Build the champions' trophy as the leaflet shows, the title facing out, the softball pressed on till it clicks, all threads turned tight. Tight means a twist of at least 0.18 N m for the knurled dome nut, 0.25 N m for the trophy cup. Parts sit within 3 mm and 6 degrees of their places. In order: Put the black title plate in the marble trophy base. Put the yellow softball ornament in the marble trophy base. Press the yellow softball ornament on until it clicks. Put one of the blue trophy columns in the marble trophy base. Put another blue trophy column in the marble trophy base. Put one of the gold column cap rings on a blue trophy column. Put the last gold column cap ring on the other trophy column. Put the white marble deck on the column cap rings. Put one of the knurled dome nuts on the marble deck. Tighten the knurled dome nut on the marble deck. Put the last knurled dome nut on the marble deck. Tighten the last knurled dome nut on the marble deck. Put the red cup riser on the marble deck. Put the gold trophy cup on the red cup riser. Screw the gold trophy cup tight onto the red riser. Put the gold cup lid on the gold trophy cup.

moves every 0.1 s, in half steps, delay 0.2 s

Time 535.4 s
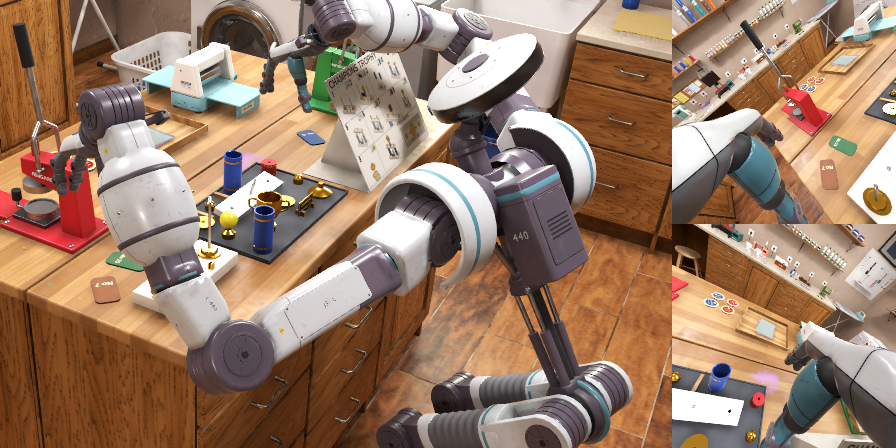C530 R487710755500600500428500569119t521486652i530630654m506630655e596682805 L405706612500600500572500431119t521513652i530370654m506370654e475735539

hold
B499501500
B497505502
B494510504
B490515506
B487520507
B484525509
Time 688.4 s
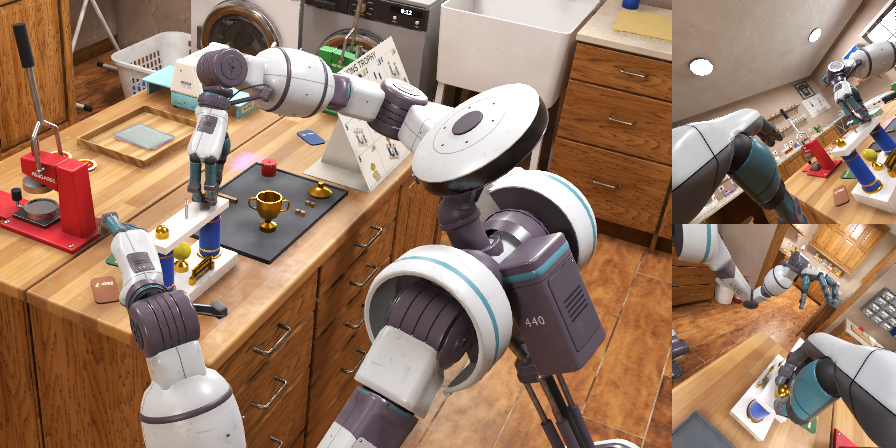C530 R454724658501600501457502410014t521541652i534575654m509576654e558699734 L429713568463566565533575443119t521514652i530370654m506370654e494796477

R500496498499584504500m500485494
R500496498499582504500e535430497
R500494498500582502500m500486494
R500494498500582502500t504529489i498485495m499487494e501444482
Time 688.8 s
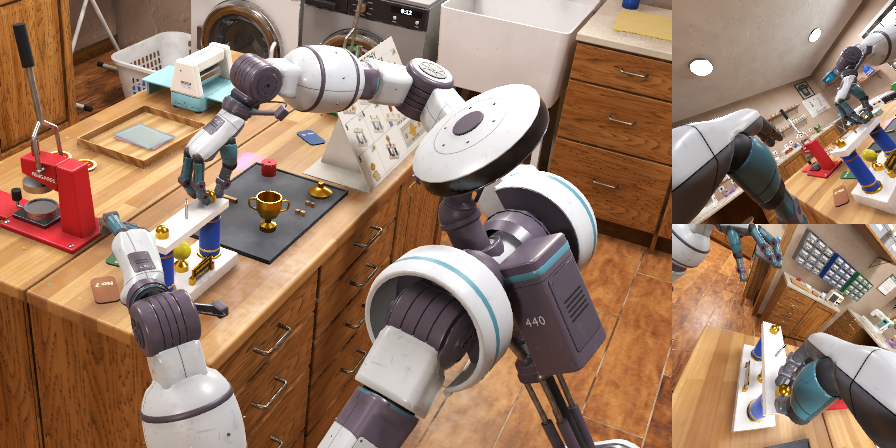C530 R454724657501600500411501454013t521541652i534574654m508574654e568686736 L429713568463566565533575443119t521514652i530370654m506370654e495796477

R498496498500584502500t503526490i498486495m499487494e473484481
R498496498502592502500t503524491i497487495m499488494e443514477
R498496498502598500500t503523492i497489496m500489495
R497496495502606500500t502522492
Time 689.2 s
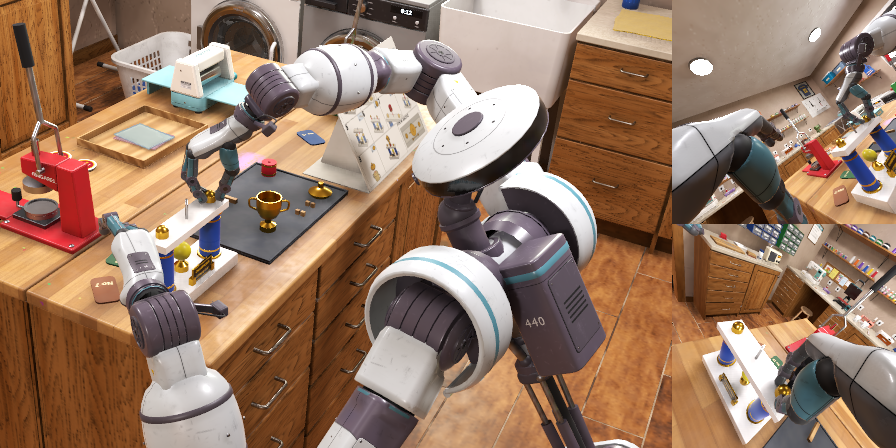C530 R454725657500600499401501512013t521541652i535574654m508575654e563682732 L429713568463566565533575443119t521514652i530370654m506370654e495795477

R497496495502612498500m500490496e419442424
R496496497502614498500t502522492e417442414
R496496497502614498500e427420399
R498496498502616498500e438410391
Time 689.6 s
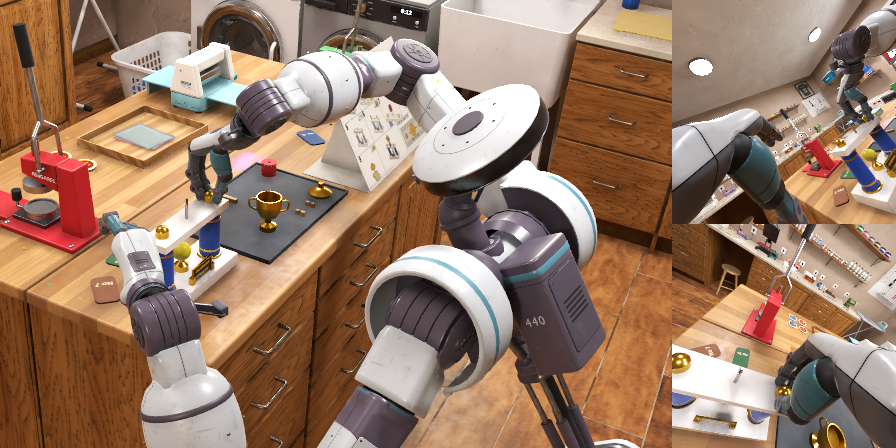C530 R454725657500600498438501579013t521541652i534574654m509575654e548673719 L429713568463566565533575443119t521514652i530370654m506370654e495795477

R498494498502608498500t502518494i498492497m500492496e443430398
R498494500503570496500t501506498i499497499m500497499e464464435
Rt500499500i500499500m500499500
Ri500501500m500500499
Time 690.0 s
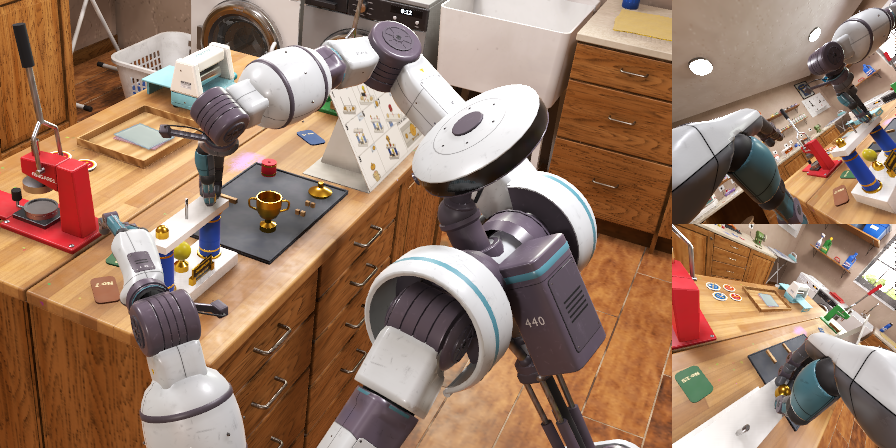C530 R453725657499600499512501599014t521541652i534575654m509576654e538660701 L429713567463566565533575443119t521514652i530370654m506370654e495795477

R500494500500492500500
R500494498500454500500t500500499i500501500m500501500
R502496498500412500500t500498500i500502500m500502500e556498555
R504498501500390500500t500493500i500507500m500506500
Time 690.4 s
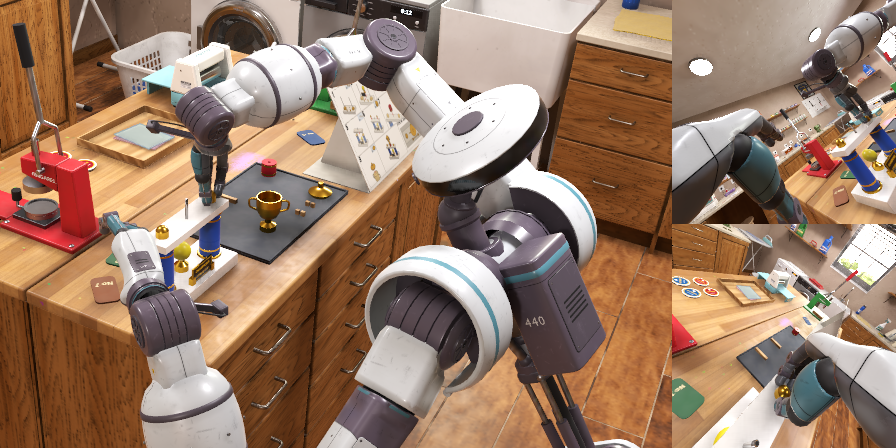C530 R453724657500600500511500599018t521538653i534576655m509578654e539659702 L429713568463566565533575443119t521514652i530370654m506370654e495795477

R504500501500386500500t501494501i500508500m500507500e582524586
R502502500500384502500i500505500m500505500
R502502502498386502500m500501500e583556588
R503502505498394500500
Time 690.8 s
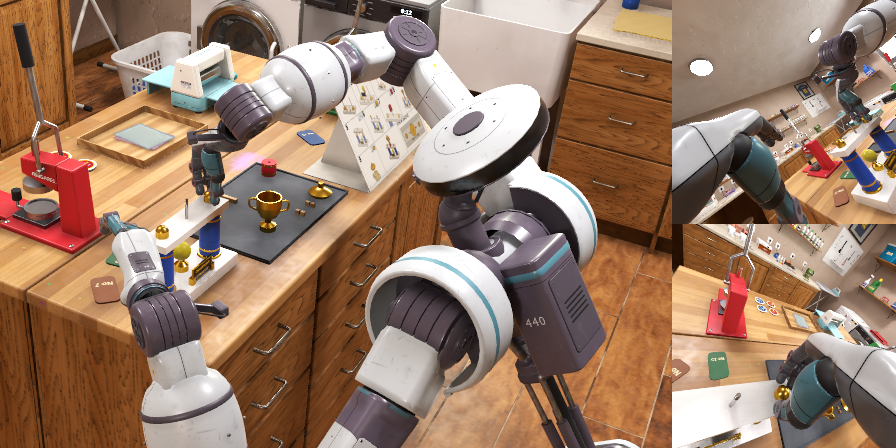C530 R454724657501600501437500578031t521533653i534583655m509584655e555664719 L429713568463566565533575443119t521514652i530370654m506370654e495796477

R503500505496400501500e561566564
R502502502496408501500
R500502502496414501500
R500504502496418499500
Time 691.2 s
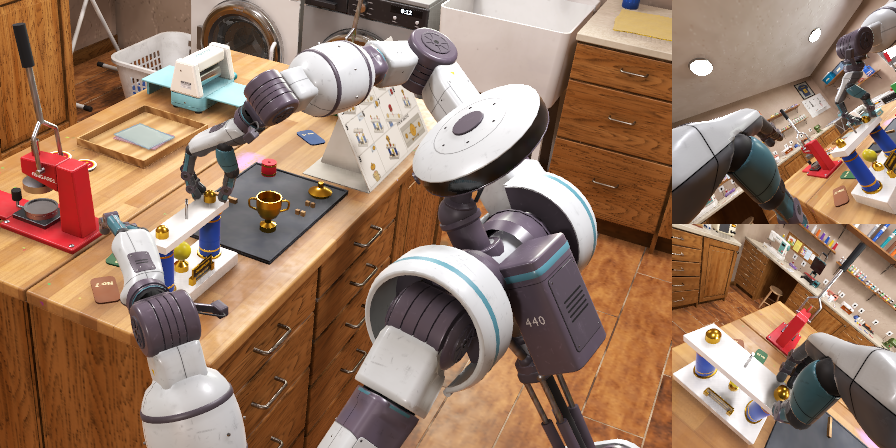C530 R454723657501600502401500512032t521532653i534584655m509584654e567676732 L429713568463566565533575443119t521514652i530370654m506370654e495795477

R497502504496418497500e499566520
R498502502496418497500
R498502502496418497500
R498504500498416498500e455560491
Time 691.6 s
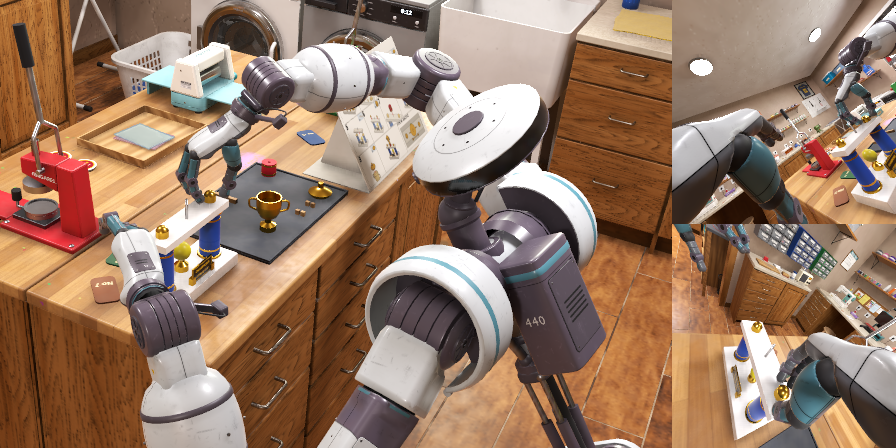C530 R454723657500600502411501454032t521532653i534584655m509584654e567690736 L429713568463566565533575443119t521514652i530370654m506370654e495796477

R498504500498412498500
R498502500499404496500e423544463
R498504500499396496500
R498502498499412496500t500504500i500497500m500497500
